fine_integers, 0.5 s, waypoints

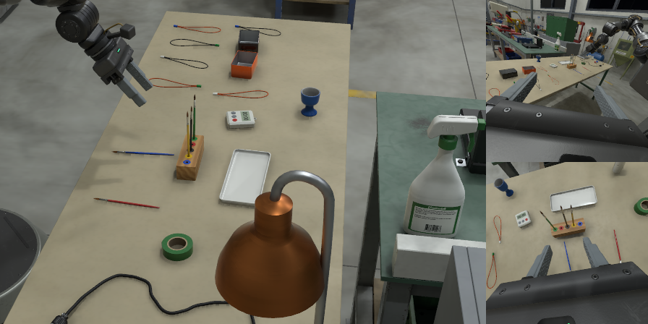R 335 -609 184, 45 -43 -78, -69 -73 0, 60. L 531 98 260, -3 -100 -7, -100 3 -2, 110. Camera -372 -1872 1020, 50 64 -58, 79 -61 2
33544,-60865,18421,25610,-10174,8874,6011,53085,9755,26026,12268,-12909,11675,11000

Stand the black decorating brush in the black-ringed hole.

done
